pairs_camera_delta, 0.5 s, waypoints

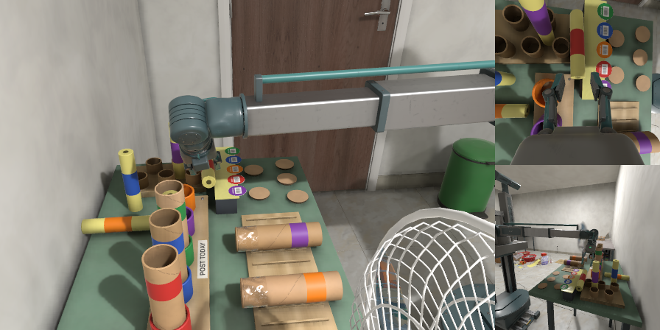R -102 3 937, 3 37 93, 98 -21 5, 46. Base. Camera 599, 0 -86 -51

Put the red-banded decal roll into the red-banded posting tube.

position x=+5 y=+32 z=+37 rotation rx=+0.1 ry=+0.7 rz=-0.2 | base forward=+0 left=+0 turn_left=+0.0
